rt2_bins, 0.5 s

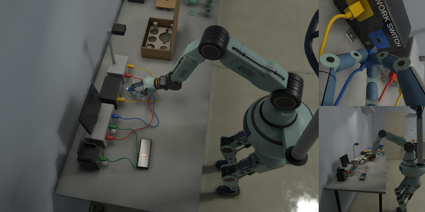R 659 -143 64, 87 -8 -48, 17 -88 44, 7, tips 0 -16 146, 2 1 144, -14 8 146. Base. Camera 446 743 1338, 4 -53 -85, -100 -9 1

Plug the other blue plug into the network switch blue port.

0 143 127 128 128 128 126 255 128 128 128 128 128 128 128 128 128 128 128 128
